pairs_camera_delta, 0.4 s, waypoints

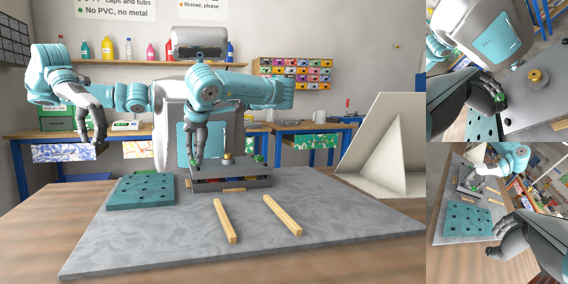R -302 -9 568, 0 98 19, 87 10 -49, 34, tips 15 22 124, 23 71 125, 6 71 125. L -46 46 632, 0 98 20, 37 18 -91, 21, tips 16 -29 124, 24 -64 125, 7 -66 125. Base. Camera 1136, 0 -98 -19

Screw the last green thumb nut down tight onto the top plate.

R: position x=+0 y=+0 z=+0 grip=+1 thumb thumb_x=+0 thumb_y=+0 thumb_z=+0 index index_x=+1 index_y=+1 index_z=+1 middle middle_x=+0 middle_y=+0 middle_z=+0 | L: position x=+0 y=-2 z=+0 rotation rx=+0.0 ry=+1.2 rz=-0.2 grip=+6 thumb thumb_x=+0 thumb_y=+3 thumb_z=+0 index index_x=+0 index_y=-4 index_z=+0 middle middle_x=+0 middle_y=-3 middle_z=+0 | base forward=+0 left=+0 turn_left=+0.0
